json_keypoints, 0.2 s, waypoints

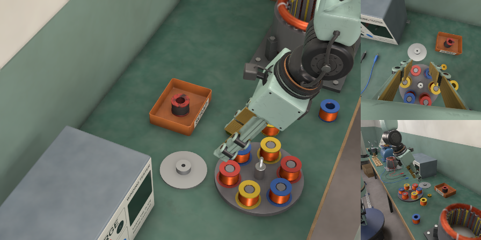R 407 508 125, -3 46 -89, 100 7 0, 63. Camera -368 262 1066, 61 29 -74, 42 -91 -1
{"arm": {"points": [410.6, 453.7, 231.9, 365.9, 505.7, 125.0, 448.9, 511.1, 125.3]}}

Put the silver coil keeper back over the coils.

{"arm": {"points": [394.1, 496.1, 224.2, 348.5, 549.3, 118.2, 431.4, 556.0, 118.6]}}
